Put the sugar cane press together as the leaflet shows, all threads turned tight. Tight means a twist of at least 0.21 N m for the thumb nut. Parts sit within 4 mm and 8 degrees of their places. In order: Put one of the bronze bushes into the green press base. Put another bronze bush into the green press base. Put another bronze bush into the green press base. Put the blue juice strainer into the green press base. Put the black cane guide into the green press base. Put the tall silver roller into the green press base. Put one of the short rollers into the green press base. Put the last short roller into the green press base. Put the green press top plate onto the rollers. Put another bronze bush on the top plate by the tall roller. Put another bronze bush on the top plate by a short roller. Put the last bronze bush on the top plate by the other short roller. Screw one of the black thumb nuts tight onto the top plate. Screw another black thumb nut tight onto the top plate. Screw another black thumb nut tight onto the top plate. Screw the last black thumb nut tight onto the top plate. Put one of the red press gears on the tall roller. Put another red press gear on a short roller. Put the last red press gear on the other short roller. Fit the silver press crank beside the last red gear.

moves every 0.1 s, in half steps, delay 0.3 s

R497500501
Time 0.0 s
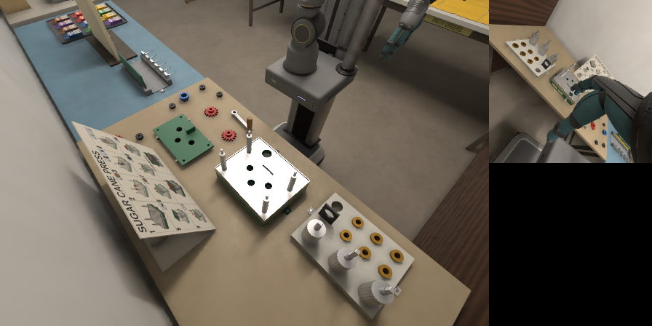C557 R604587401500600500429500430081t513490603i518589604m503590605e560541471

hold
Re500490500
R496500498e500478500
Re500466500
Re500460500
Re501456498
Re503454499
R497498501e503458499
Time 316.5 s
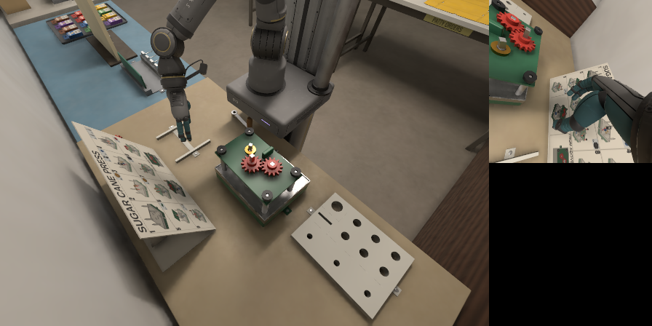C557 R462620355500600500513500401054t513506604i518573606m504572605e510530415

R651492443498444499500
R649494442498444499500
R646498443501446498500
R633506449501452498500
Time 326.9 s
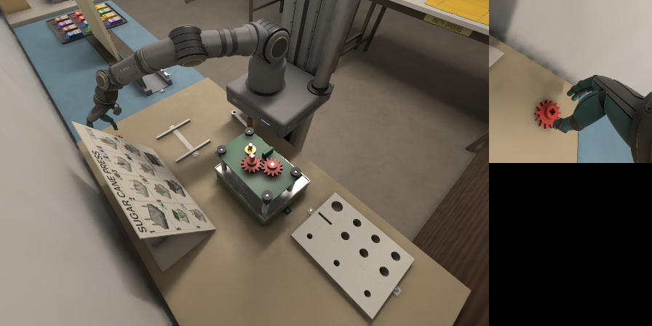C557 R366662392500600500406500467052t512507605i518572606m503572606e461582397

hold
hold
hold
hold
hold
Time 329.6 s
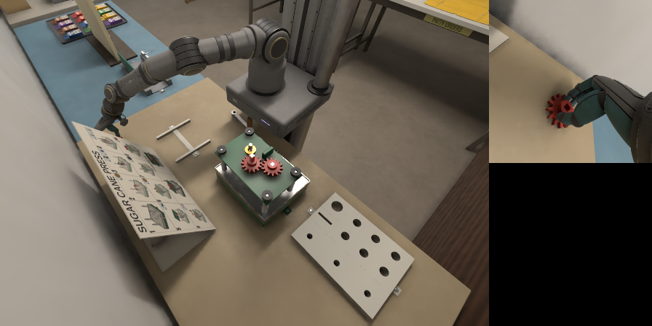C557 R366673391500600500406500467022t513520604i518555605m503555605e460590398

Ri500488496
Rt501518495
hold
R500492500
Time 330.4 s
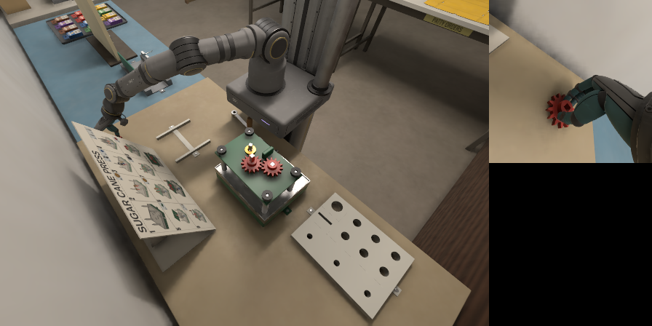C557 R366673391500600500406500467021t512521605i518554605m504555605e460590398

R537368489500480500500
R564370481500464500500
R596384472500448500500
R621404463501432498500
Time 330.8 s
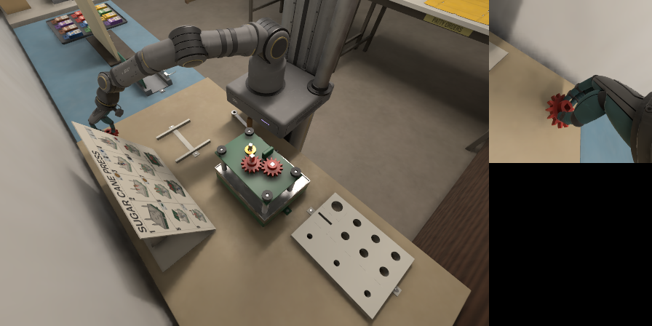C557 R368659391500600500407500464021t512521605i518554605m504555605e462582396

R638422459501422498500
R646436456501416498500t503518495
R650446455499414497500
R653454454499414497500
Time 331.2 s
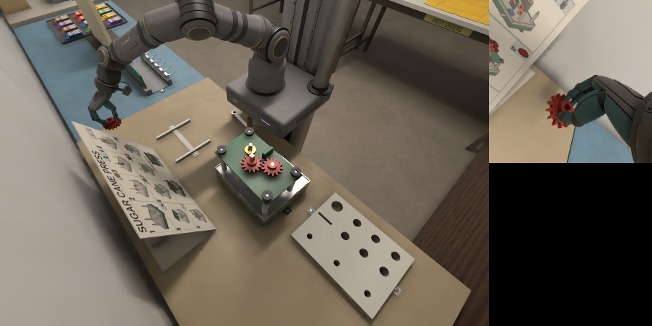C557 R383641387499600500421500438021t512521605i518554605m504555605e471563395

R655460453499412497500
R655464453501412498500
R655466453501410498500
R655468453501410498500
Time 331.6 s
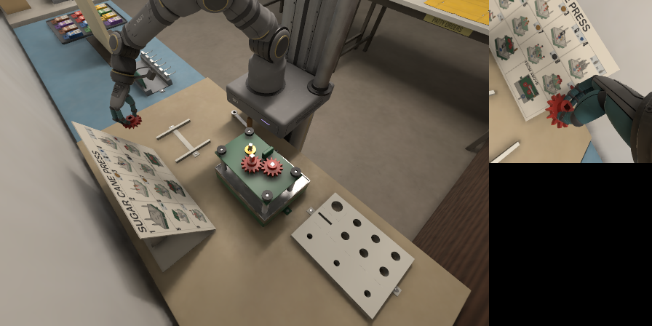C557 R408632380499600500458500409021t513521605i518554605m504554605e482548398

R655470453501410498500
R655472453501410498500
R655474453501410498500
R655474453501410498500
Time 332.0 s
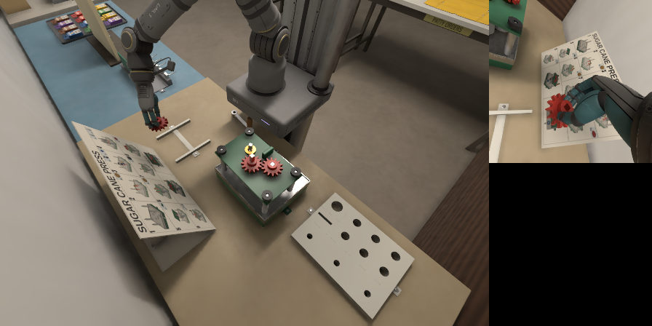C557 R433627372499600500508500400021t513521605i518554605m504554605e493539403

R655476453501410498500
R655478453501410498500
R657480454501410498500
R654482455501412498500
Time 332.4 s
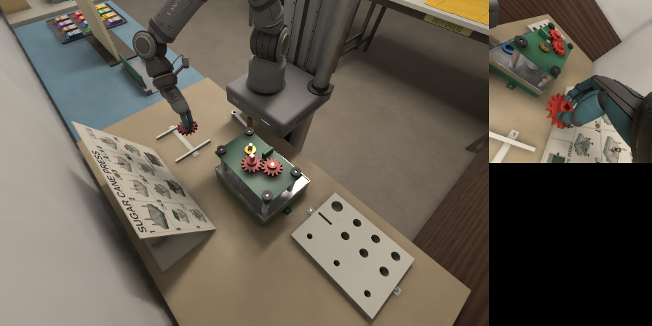C557 R459623364499600500555501417021t513521605i518554605m504554605e502534407

R649486457501414498500
R632494461501424498500
R611504467501436498500
R579516476501456498500
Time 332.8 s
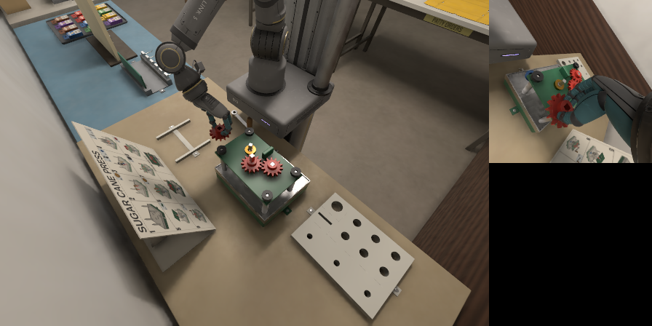C557 R485620357499600500589501454021t513521605i518554605m504554605e509531411

R544526488501474498500
R517526494
R504518500498496499500
hold
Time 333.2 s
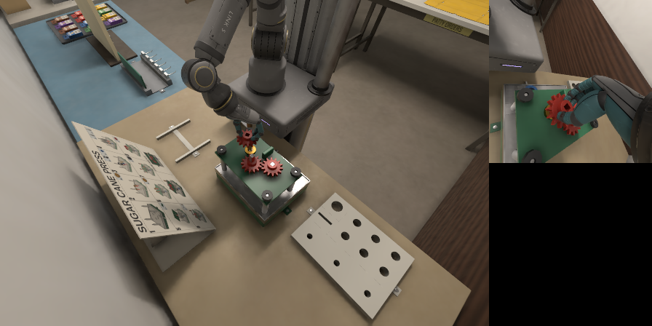C557 R503621351499600501599501487021t513521605i518554605m504554605e512532408

hold
hold
hold
hold
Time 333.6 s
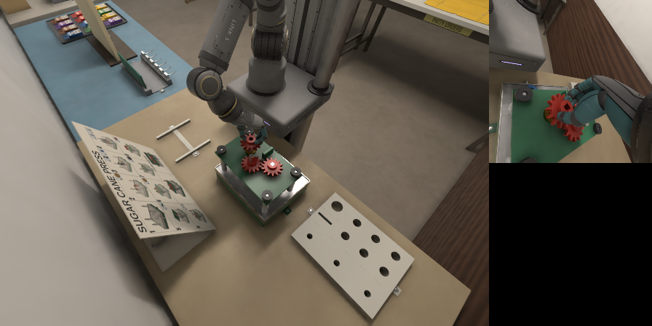C557 R504624351500600500600500491021t513521605i518554605m504554605e512533405

R497498501
R496498500
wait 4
R500502500
R500504500
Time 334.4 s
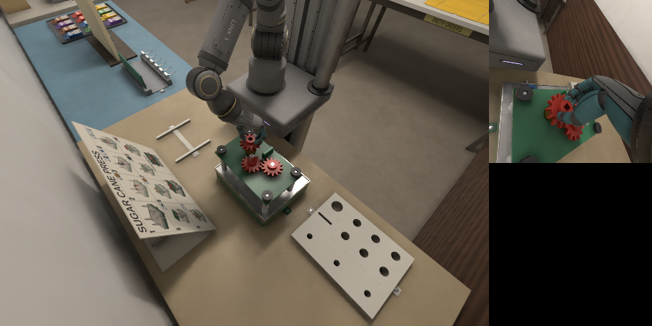C557 R504624351500600500600500490021t513521605i518554605m504554605e512533405

R500506500
R498506499
R498506499
R498506499
hold
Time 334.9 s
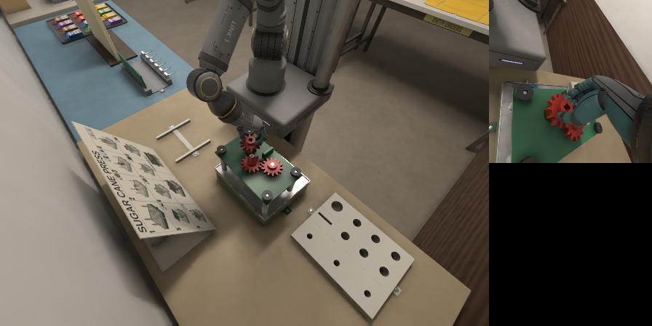C557 R504625351500600500600500490021t513521605i518554605m504554605e512533404

hold
hold
hold
R497502501496496500500
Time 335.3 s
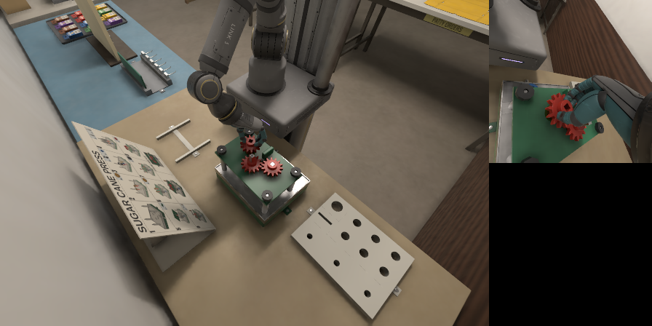C557 R504626351500600500600500490021t514521605i518554605m504554605e512533404

R499504502491492501500
R499508502
R499508502
hold
hold
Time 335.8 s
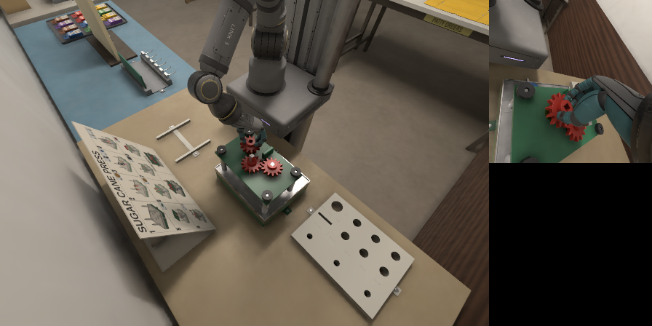C557 R504627351500600497600500493021t514521605i518554605m504554605e512533404

hold
hold
R498500499
R498502499498498499500
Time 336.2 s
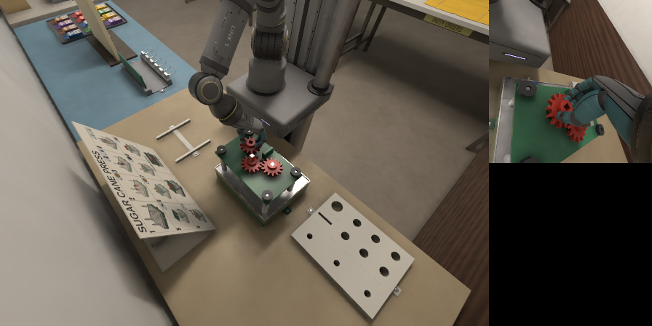C557 R504628351499600496600500494021t514521605i518554605m504554605e511533404

R498506499498496499500
R498508499
R498508499
R498508499
R498508499t500519494
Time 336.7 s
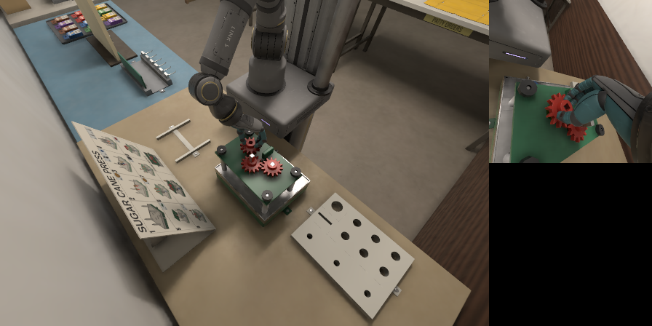C557 R504628351500600495600500495021t514521605i518554605m504554605e511533403

R500508500
R500506500
hold
R498498499
